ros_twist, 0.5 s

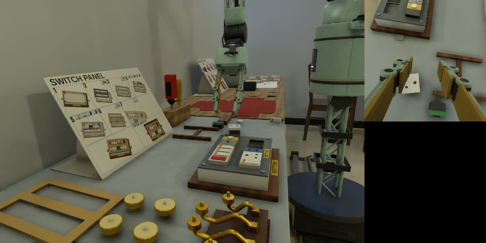R 476 622 110, -1 60 -80, 100 2 1, 57. Base. Camera 284 1505 304, 38 -89 -26, -92 -38 -5

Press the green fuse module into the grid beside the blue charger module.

twist: {linear: {x: 0.089, y: -0.183, z: -0.060}, angular: {x: -0.09, y: 0.01, z: 0.00}}
gripper: {position: 0.057}
cmd_vel: {linear: {x: 0.000, y: 0.000}, angular: {z: 0.000}}
